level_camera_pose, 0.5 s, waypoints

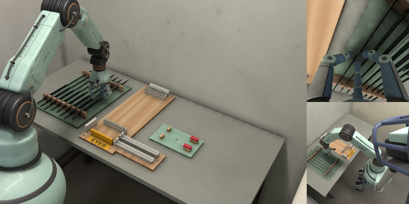R -205 953 1381, 0 100 0, -84 0 54, 27, tips 0 -22 147, 19 11 147, -18 10 147. Base. Camera 989, 3 58 82, 100 -5 0
R449738595500600500416500554027t500500500i500500500m500500500 B500500500

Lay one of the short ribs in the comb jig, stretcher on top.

R449740595500600500416500554019t500505500i495497500m505498500
